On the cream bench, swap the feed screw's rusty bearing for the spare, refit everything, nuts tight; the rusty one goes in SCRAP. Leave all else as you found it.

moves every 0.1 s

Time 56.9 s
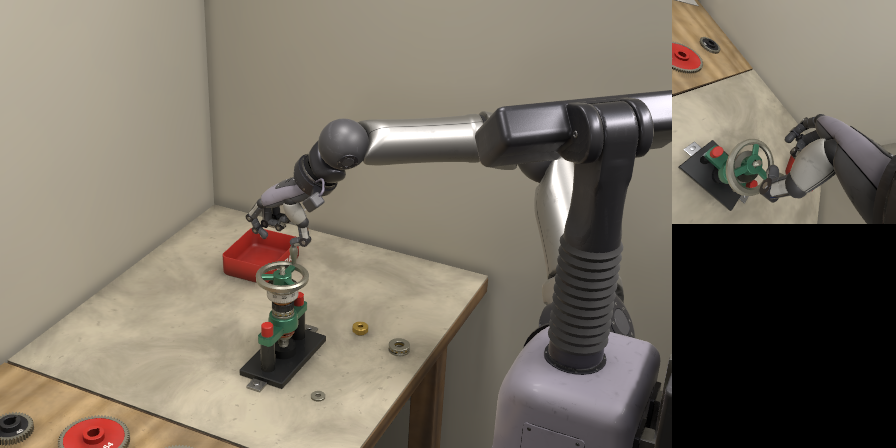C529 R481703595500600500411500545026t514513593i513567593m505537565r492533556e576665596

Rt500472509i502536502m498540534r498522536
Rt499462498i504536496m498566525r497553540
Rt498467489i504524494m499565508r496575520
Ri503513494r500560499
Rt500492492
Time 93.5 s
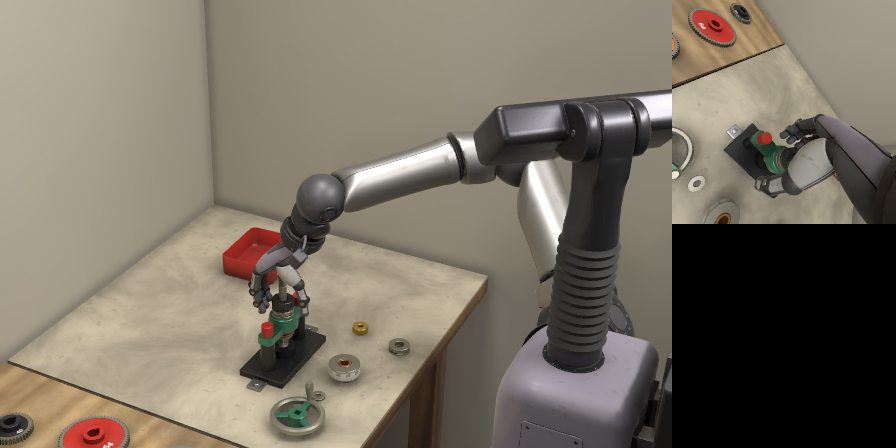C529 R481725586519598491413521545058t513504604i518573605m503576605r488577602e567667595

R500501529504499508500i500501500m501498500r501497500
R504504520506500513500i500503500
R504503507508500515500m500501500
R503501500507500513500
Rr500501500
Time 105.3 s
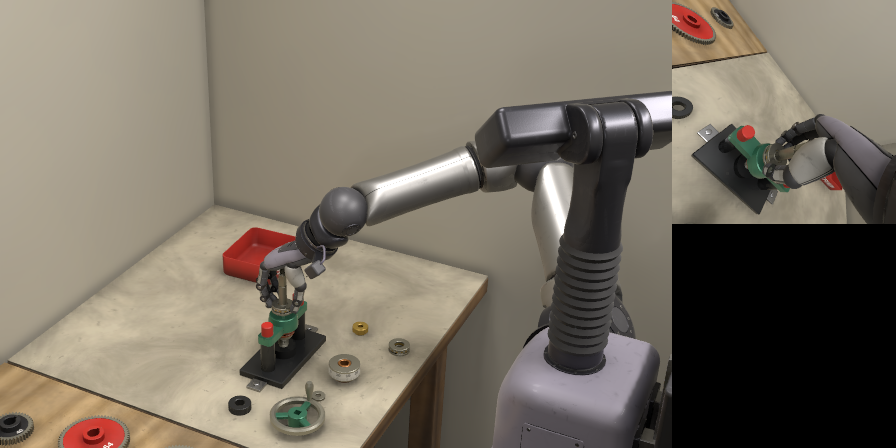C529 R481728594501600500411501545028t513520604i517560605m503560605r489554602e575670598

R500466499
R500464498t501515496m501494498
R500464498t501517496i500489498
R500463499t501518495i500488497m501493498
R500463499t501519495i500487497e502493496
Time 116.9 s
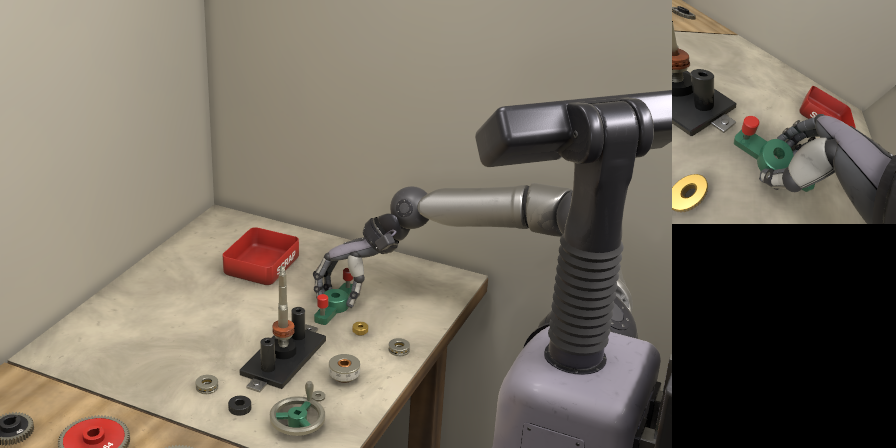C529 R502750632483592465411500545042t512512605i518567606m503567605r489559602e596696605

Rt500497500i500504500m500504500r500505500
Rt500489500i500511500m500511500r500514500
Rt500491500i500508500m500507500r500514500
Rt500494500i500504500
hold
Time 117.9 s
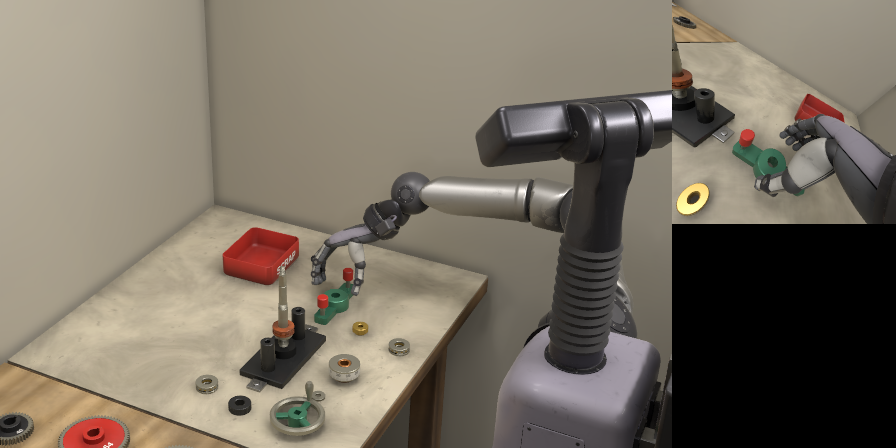C529 R502741632482592465411500545059t513504605i518575606m503575605r489575602e597695605

R495438489
R491434483
R487436474
R482441465
R477452455
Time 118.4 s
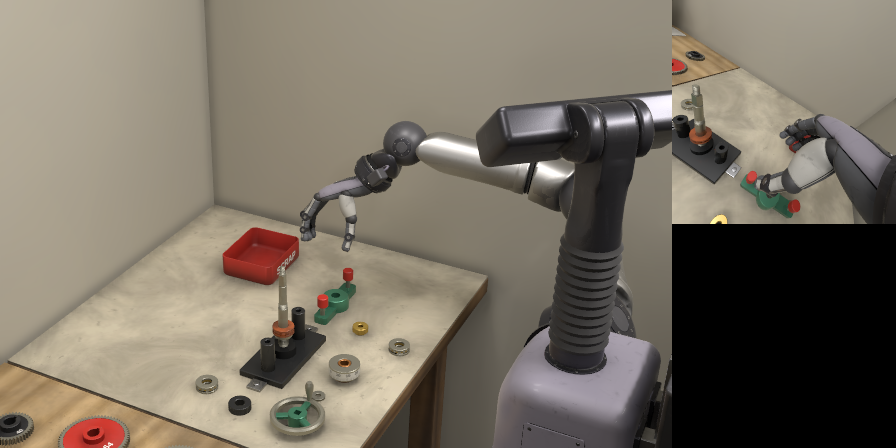C529 R497716623483592465411500545059t513504605i518575606m503575605r489575602e596688604

R472464447e484481498
R469481441e482483498
R468497440e481485498
R471517446e482488498
R477535455
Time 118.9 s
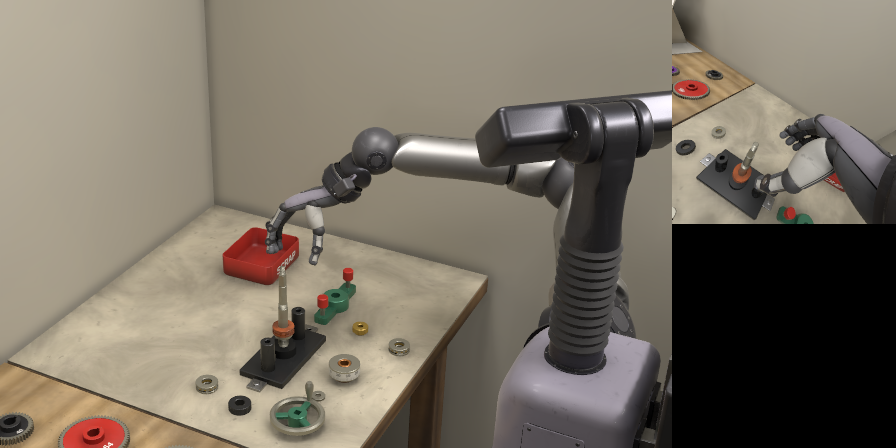C529 R484712600483592466411500545059t513504605i518575606m503575605r489575602e588681603

R486548471
R493553485
R498551494
R500546498
R501537498
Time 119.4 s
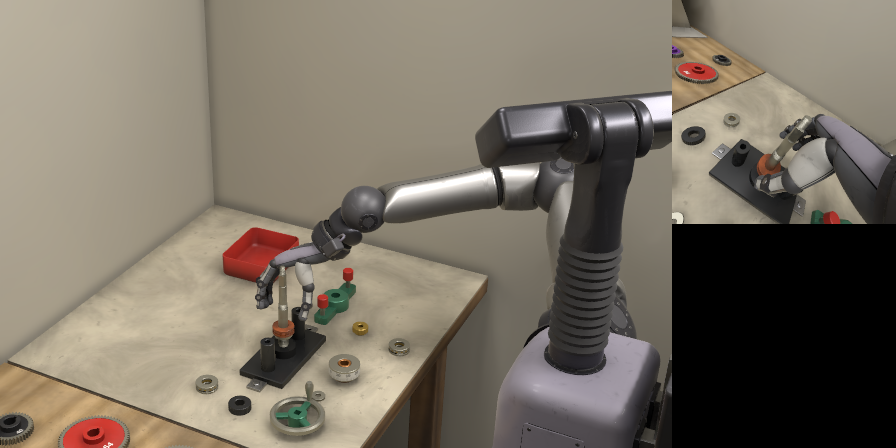C529 R482733595483592465411500545059t513504605i518575606m503575605r489575602e585683604

R501529499
R500517499
R500508499
R500502499
hold
hold
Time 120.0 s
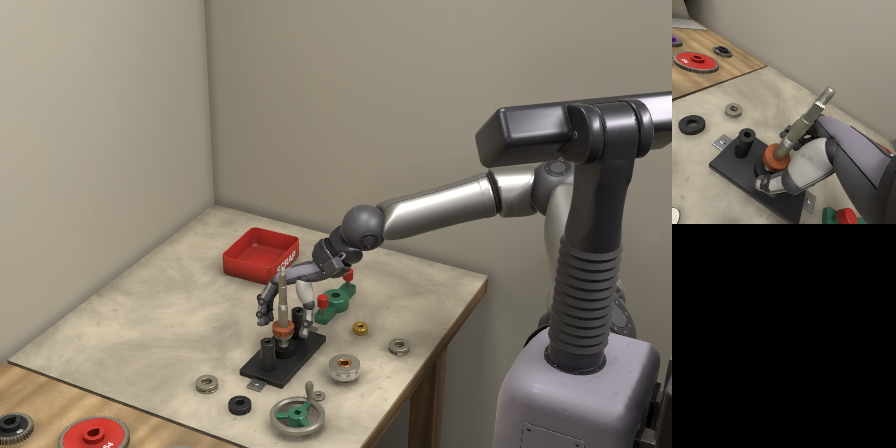C529 R482739595483592465411500545059t513504605i518575606m503575605r489575602e584684604

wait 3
Rt500508500i500493500m500492500r500492500
Rt500511500i500490500m500488500r500488500
Rt500511500i500490500m500488500r500489500
Rt500510500i500489500m500488500r500488500
Rt500510500i500488500
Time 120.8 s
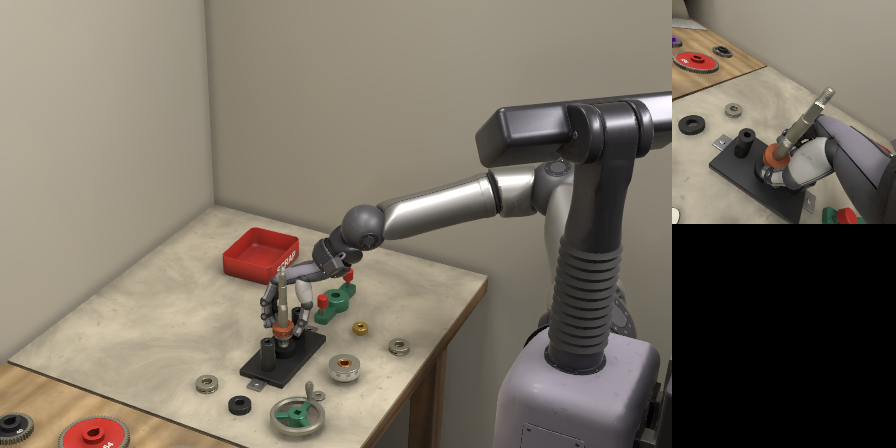C529 R482739595483592465411500545032t513517605i518562606m503561606r489561603e584684604

Rt500509500i500494500m500494500
Rt500500499m501498499r500494500
Rt500507498i500495498m501496498
Rt501515496i499490497m501494498
Rt501520494i499488496m500493497
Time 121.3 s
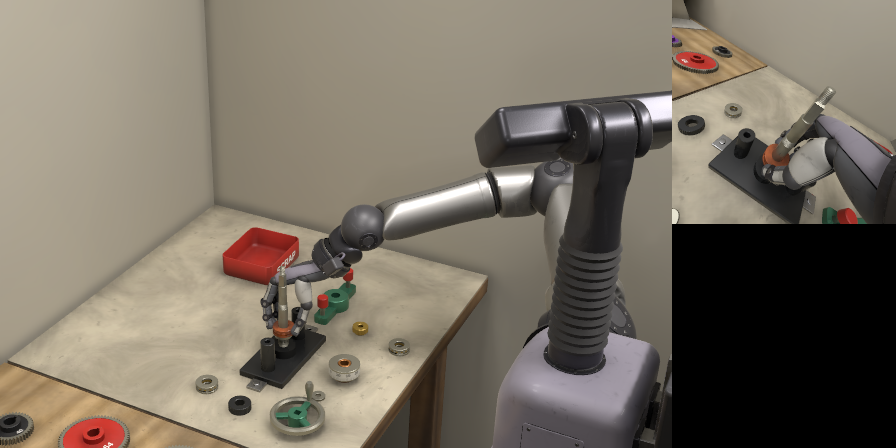C529 R482739595483592465411500545028t513518604i518559605m504559605r489554603e584684604

Rm500493498
Rt502520495i500488497m500492498r500499500
Rt502519495i500487497
hold
R500494499
R500484499
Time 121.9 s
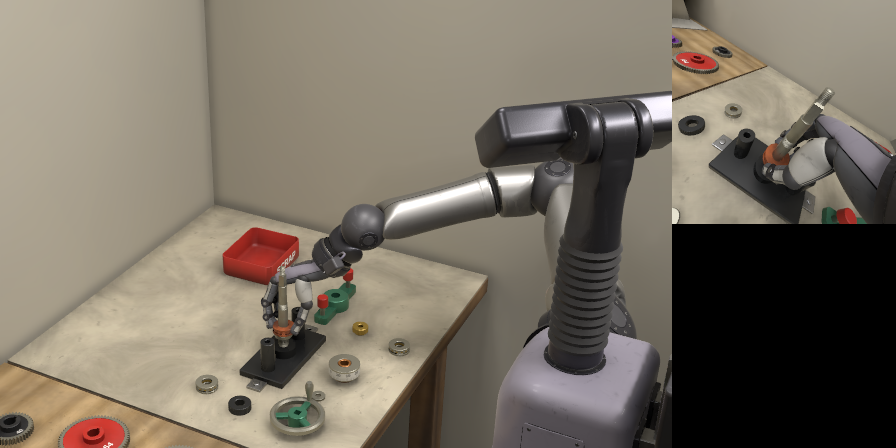C529 R482739595483592465411500545027t513519604i518559605m503559606r489553603e584684604

R500474499
R500468499
R500465499e504496499
R500464499
R500465499
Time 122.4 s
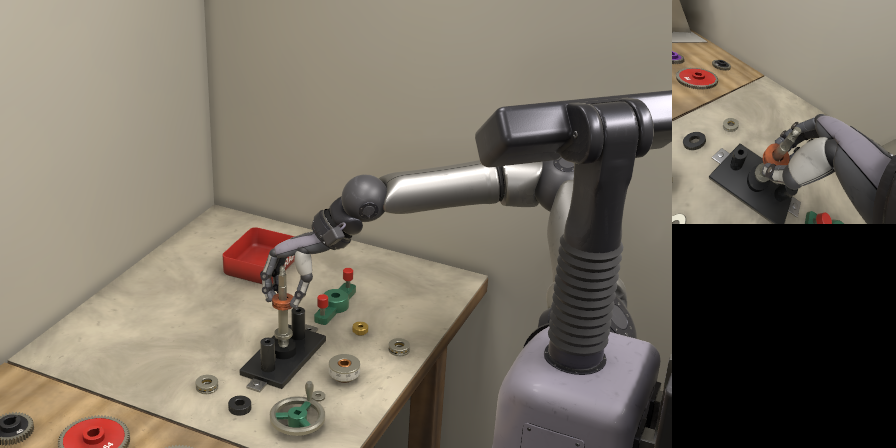C529 R482725595483592465411500545027t513519604i518559605m503559606r489553603e585682603

R500465498
R500465498
R500465499
R500466500
R500466501500501500500
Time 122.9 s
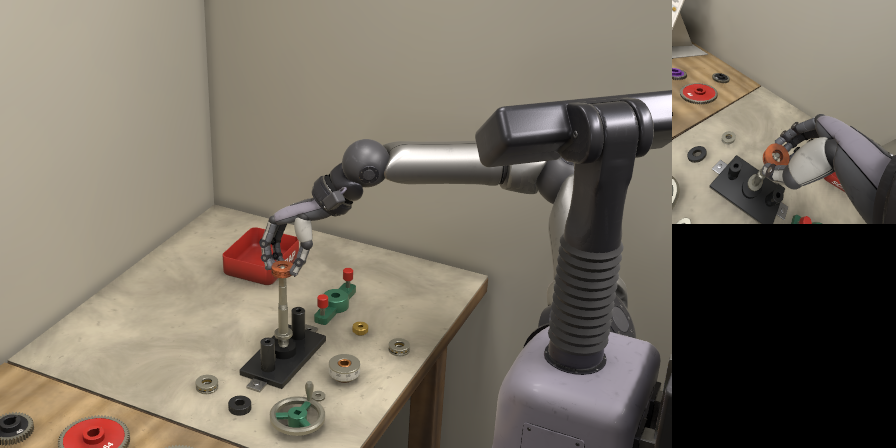C529 R482711595483592465411500545027t513519604i518559605m503559606r489553603e585678602

R498472511501504499500
R495482527502509499500
R492494544503514497500
R490504556503518497500e484497499
R489511561504520496500e480499499
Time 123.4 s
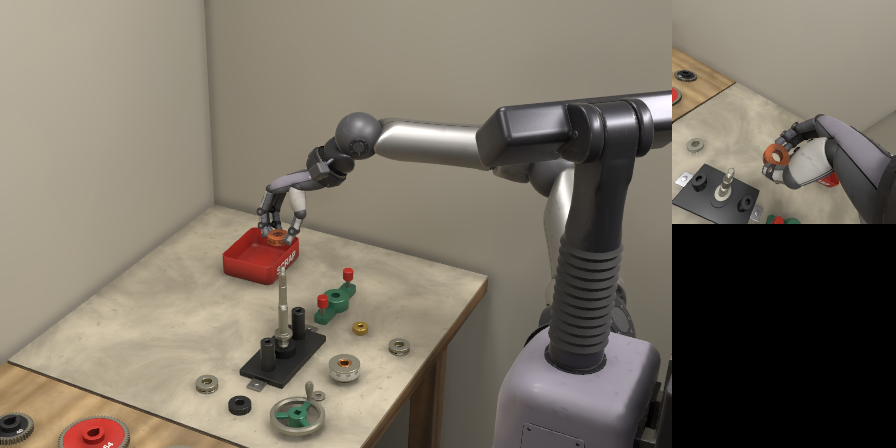C529 R479707610480594471420502559027t513519604i518559605m503559606r489553603e582674601

R489516563504520496500
R489520562504520496500
R489524561504521497500
R489528557505521497500
R490532552505520497500
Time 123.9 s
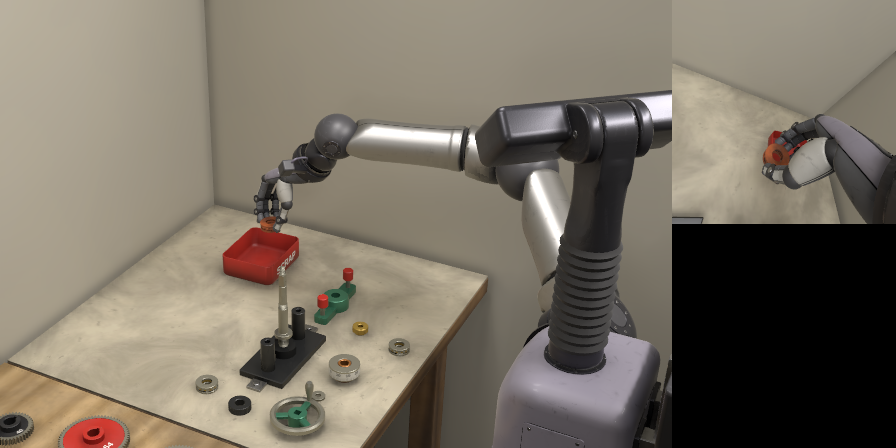C529 R474717636478596482441502580027t513519604i518559605m503559606r489553603e571675600

R492535543504518497500
R494536533504515497500
R496534523503513498500
R497531514503511498500
R499523507502508499500
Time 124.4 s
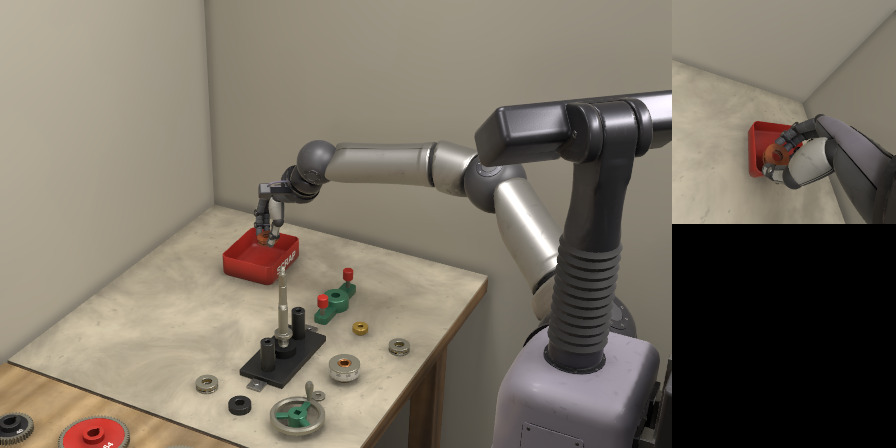C529 R472731649479597490458500591027t513519604i518559605m503559606r489553603e559679598

R500513502e495507501
R500505500501502500500
hold
hold
hold
B501499500
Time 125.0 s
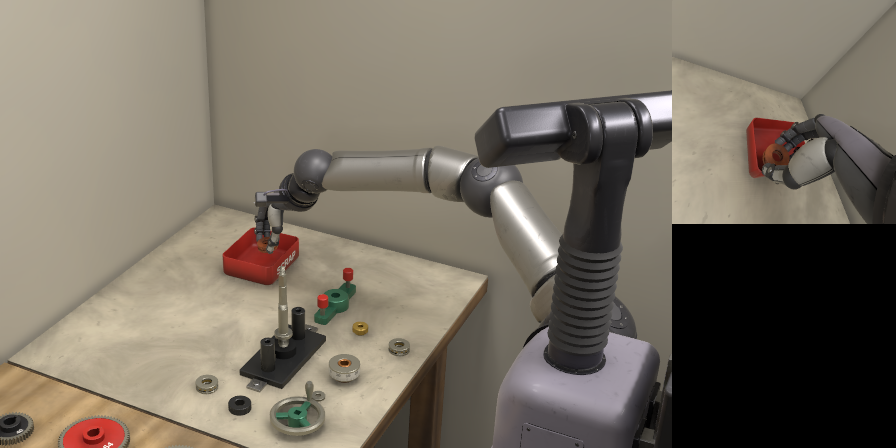C529 R472734649479597491461500592027t513519604i518559605m503559606r489553603e558681598

B507493499
B517484498
B524477498
B524477498
B516484498
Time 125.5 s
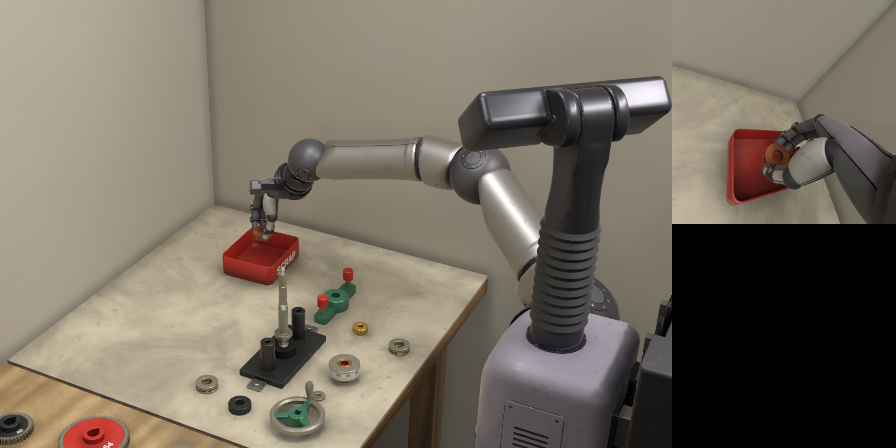C529 R469734662479597491461500592027t513519604i518559605m503559606r489553603e555681610

hold
hold
hold
hold
hold
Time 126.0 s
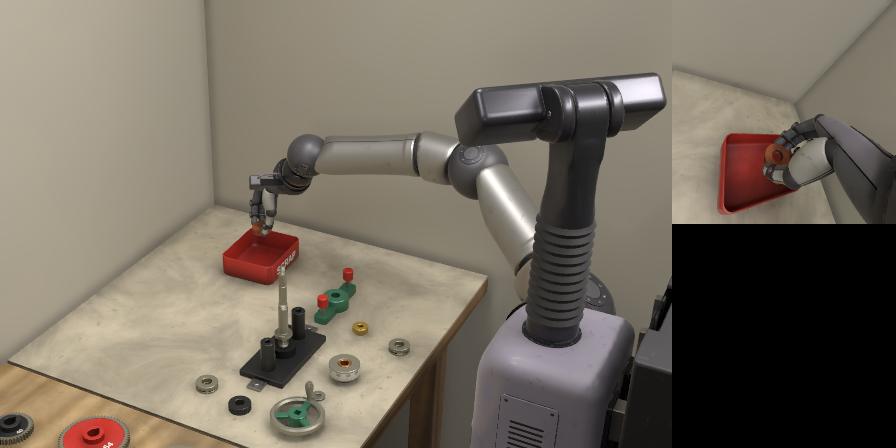C529 R469733663479597492461500592027t513519604i518559605m503559606r489553603e554680612

R500500500
hold
hold
hold
hold
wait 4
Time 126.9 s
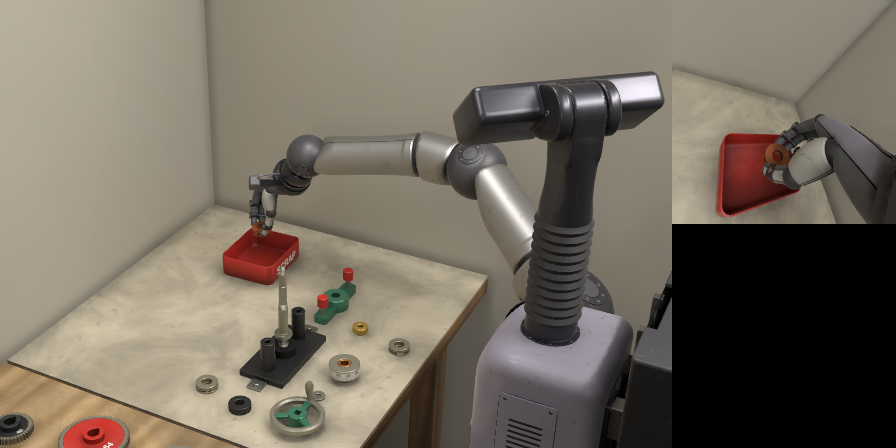C529 R469734664479597492461500592027t513519604i518559605m503559606r489553603e554680612

hold
R499508497
R497517495500499500500
R497526495
R497529496
R499527497
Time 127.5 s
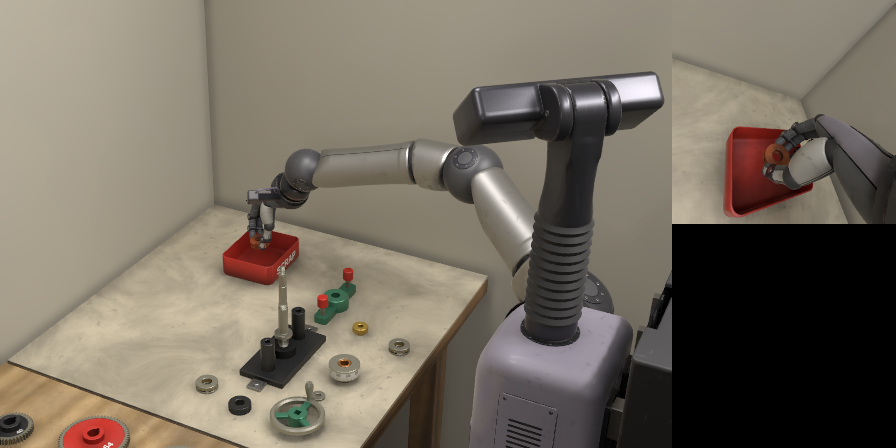C529 R468741663479597491461500592027t513519604i518559605m503559606r489553603e553683612

R500524498
R501519499m501491497
R500515499
R500508499
hold
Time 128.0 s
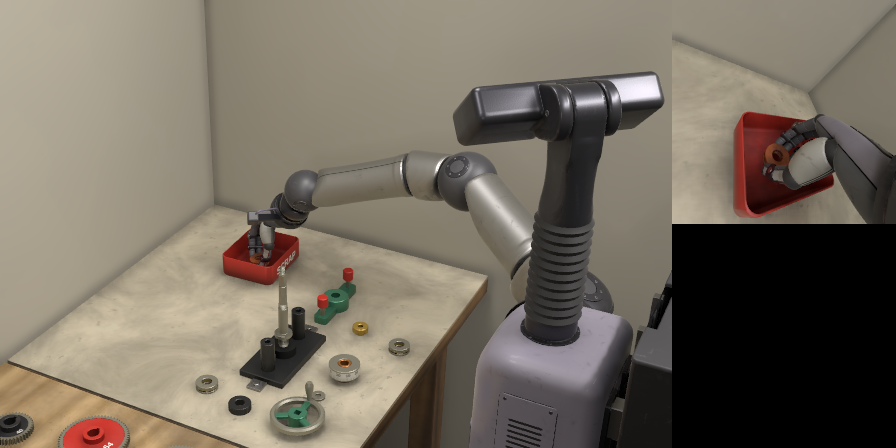C529 R467750662480597491461500592027t513519604i518559605m504559606r489553603e551686612

hold
hold
Rt501514497i499491498m500493498
Rt500505499i500497499m500498499
Rt500499500i500501500m500501500r500501500
Rt500498500i500502500m500502500r500503500
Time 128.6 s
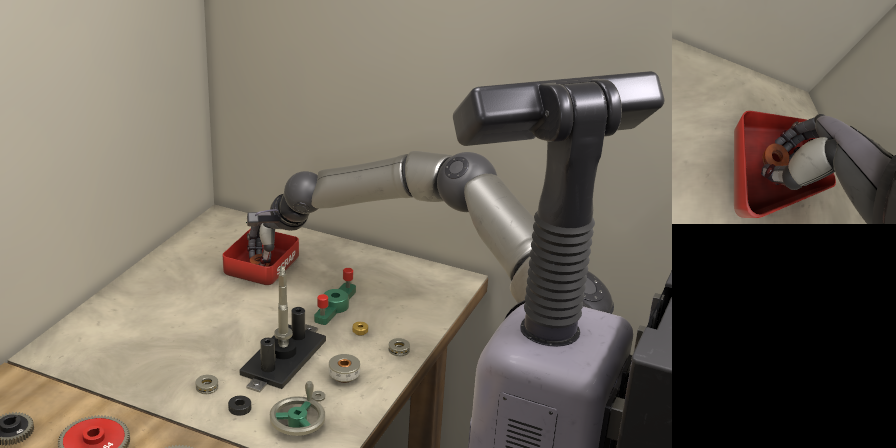C529 R467750662479597491461500592029t513518604i518559605m504560606r489553603e551686612

Rt500497500i500503500m500503500r500504500
Rt500496500i500504500m500504500r500505500
Rt500493500i500508500m500508500r500514500
Rr500512500
Rt500497500r500510499
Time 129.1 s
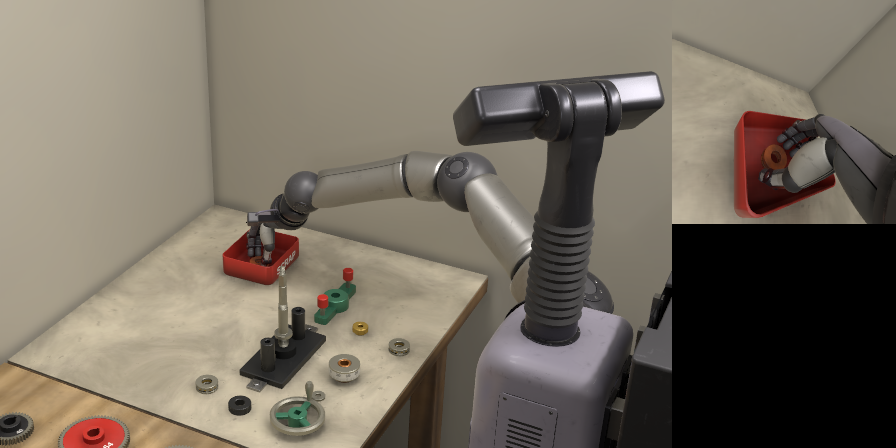C529 R467750662479597491461500592044t513511605i518567606m503568606r489565603e551686612

hold
R501497499
R501488499
R501478498
R504470496500499500500
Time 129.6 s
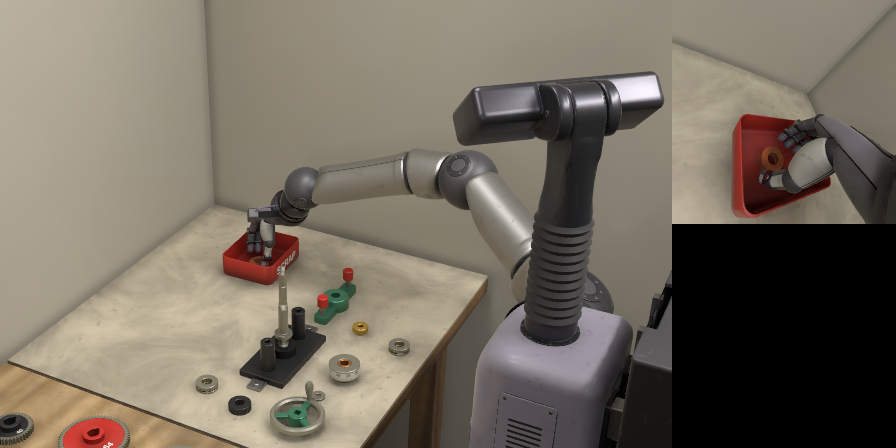C529 R468747662479597491461500592046t513510604i518569606m503569606r489569602e552684612

R510468492500497500500i499500500e519487504
R524473483501493499500e538485508
R537480473501490499500
R547487466501487499500
R551491461501486498500
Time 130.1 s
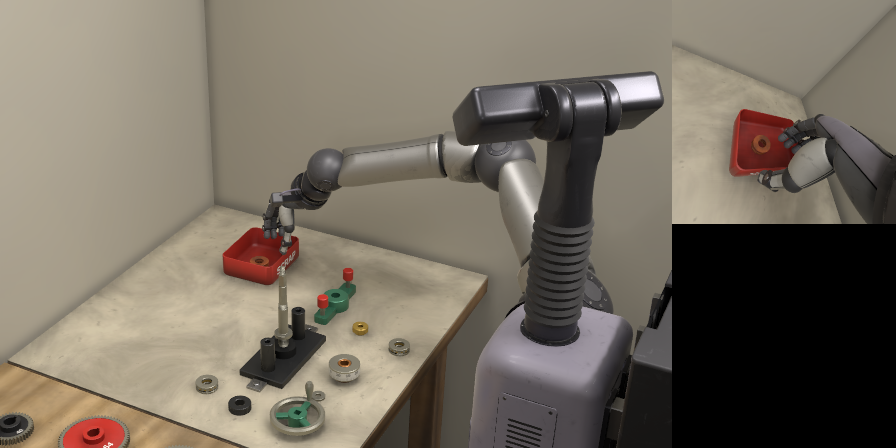C529 R478737656481598491452499588046t513510604i517569605m503569606r489569602e568678615

R552495459501485498500
R553497458501485498500e571527504
R553499458500484498500e570547502
R551500458500484498500e564567499
R548501460501485498500e553576493
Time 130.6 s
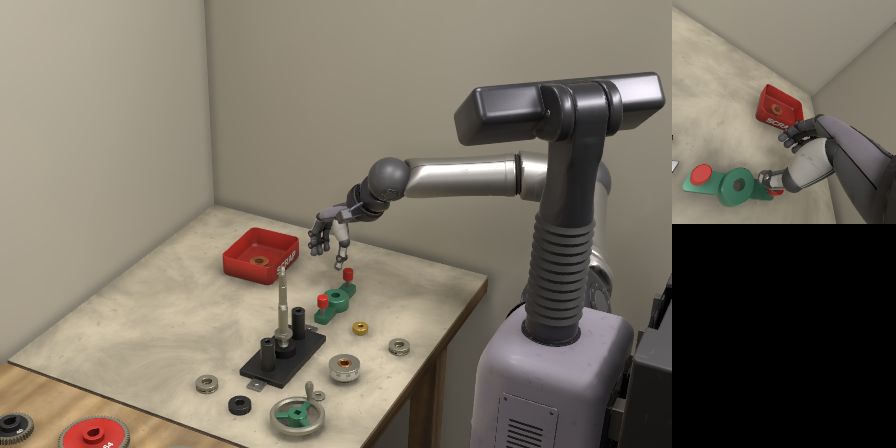C529 R500736639485598488434499575046t513510604i517569605m503569606r489569602e597691616

R546502464501487498500e545575486
R542504469501488498500
R538505474501490498500
R531507478501491498500
R524509483500493498500
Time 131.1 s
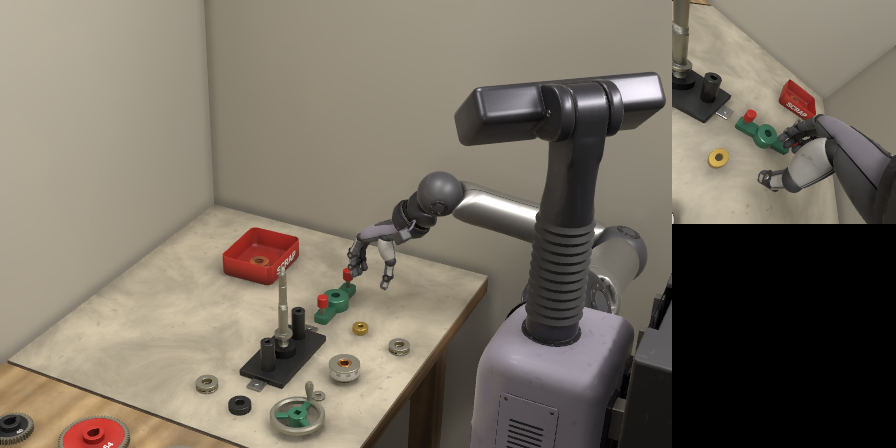C529 R517737626489599488422499563046t513510604i517569605m503569606r489569602e612717609

R515507489
R507504494500498499500
hold
R500500499
hold
hold
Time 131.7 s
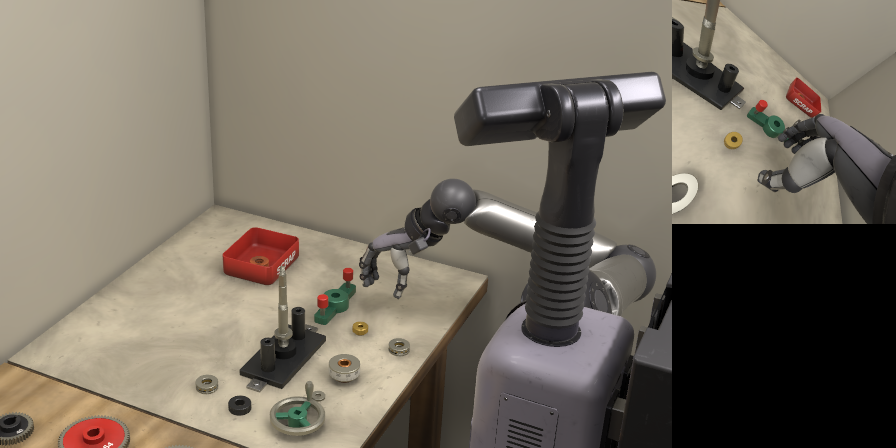C529 R521739623490599488420500560046t513510604i517569605m503569606r489569602e614722606

B497503500
B488512500
B476523499
B468530499
B467532499
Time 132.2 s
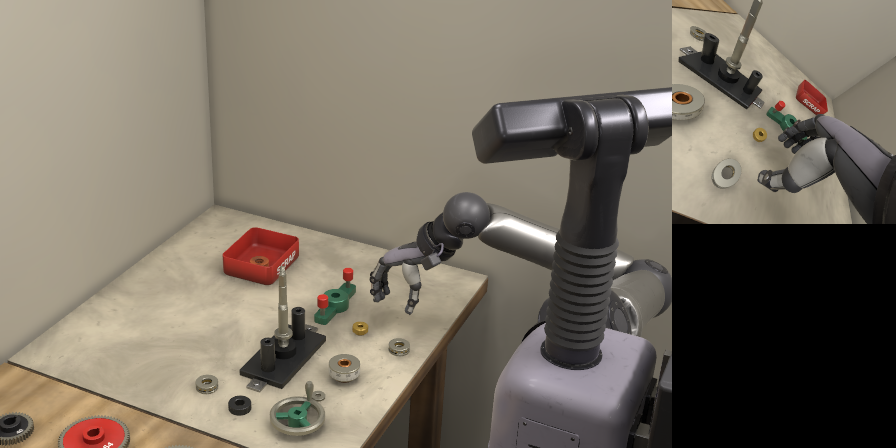C529 R526739609490599488420500560046t513510604i517569605m503569606r489569602e618722595

B473527499
B484516499
hold
hold
hold
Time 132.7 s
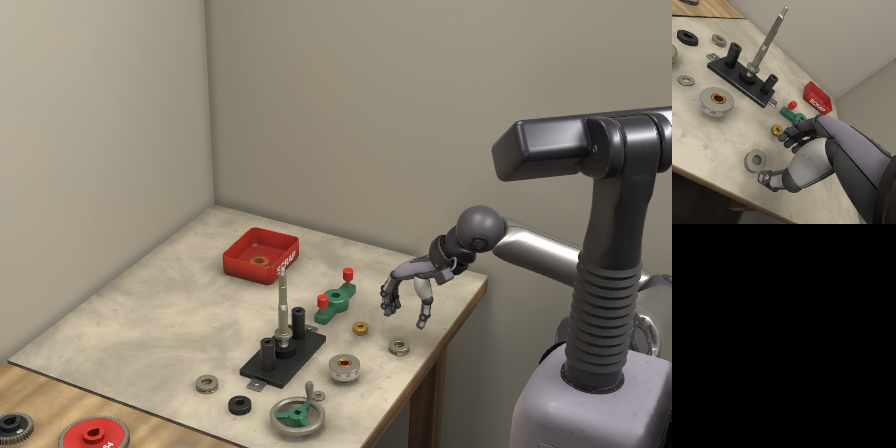C529 R529739602491599488420500560046t513510604i517569605m503569606r489569602e622722584

hold
hold
hold
hold
hold
hold
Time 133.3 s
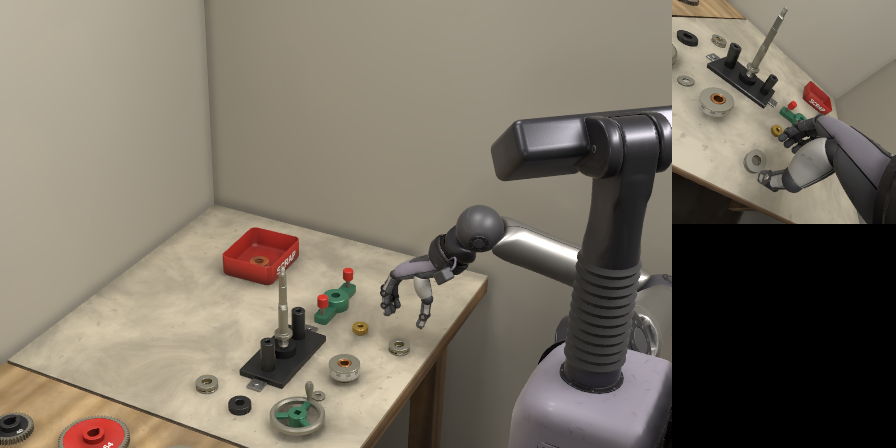C529 R529739602490599488420500560046t513510604i517569605m503569606r489569602e622722585

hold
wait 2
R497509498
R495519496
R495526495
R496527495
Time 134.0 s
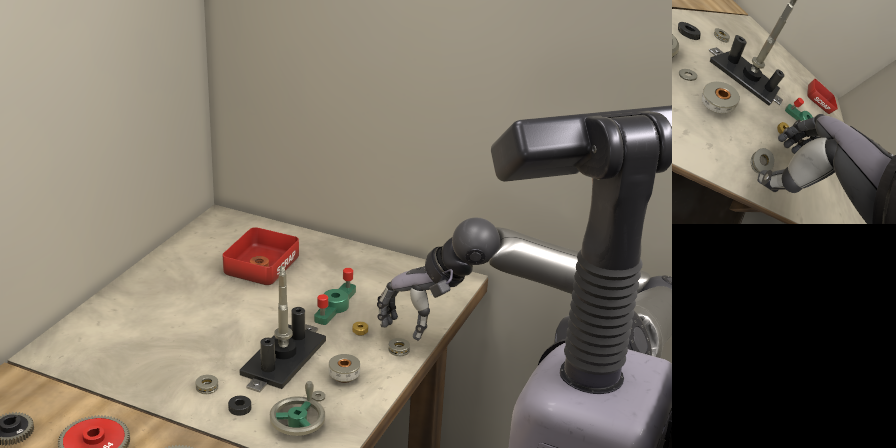C529 R528745601491599488420500561046t513510604i517569605m503569606r489569602e623722584

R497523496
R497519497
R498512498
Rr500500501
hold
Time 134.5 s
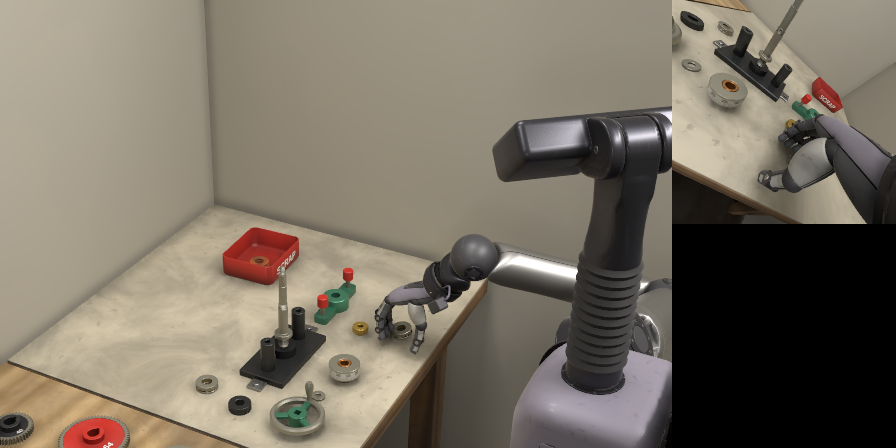C529 R527750600489599490420498560046t513510604i517569605m503569606r490570601e623723583

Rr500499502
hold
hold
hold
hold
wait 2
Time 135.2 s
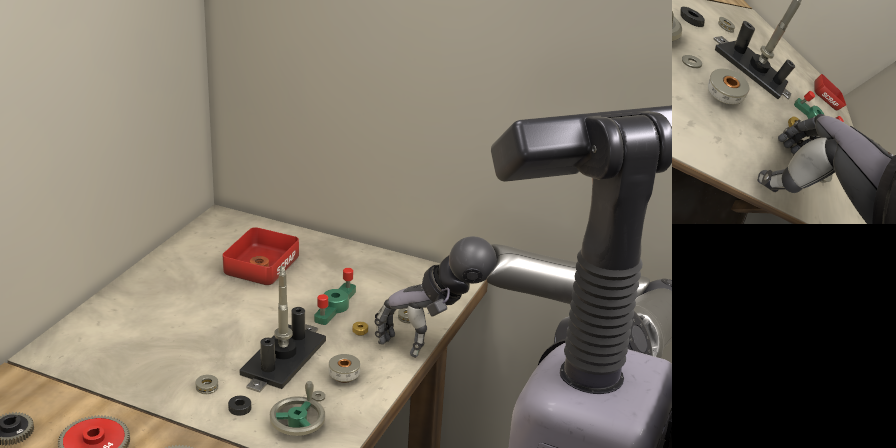C529 R527751600490599488420500560046t513510604i517569605m504569606r490569603e623723583

hold
hold
R499500500
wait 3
R500491500
R500483501
R501477502
R501476502
